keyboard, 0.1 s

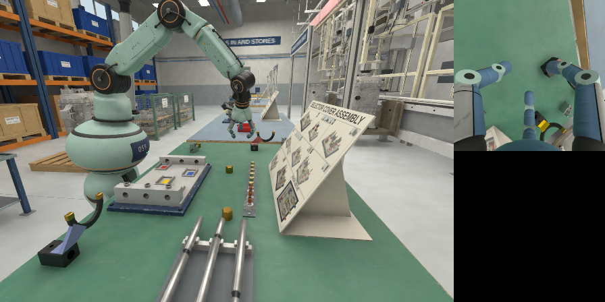R 63 211 968, 1 89 46, 88 -23 42, 59, tips 0 -38 147, 33 19 147, -33 19 147. Base. Camera 1120, 0 29 96, 100 2 0

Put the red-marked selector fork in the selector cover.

B 3 4 0.1
